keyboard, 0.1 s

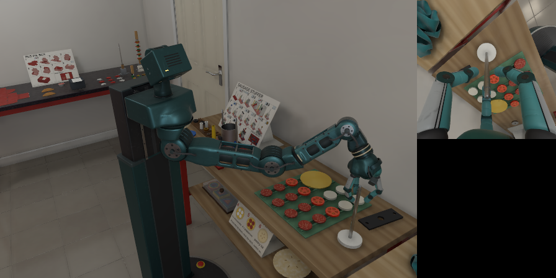R 467 703 890, 0 100 0, -79 0 62, 36, tips 0 -26 153, 23 13 153, -23 13 152. Base. Camera 906, -2 46 89, 100 5 0

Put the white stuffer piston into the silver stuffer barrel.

> f7
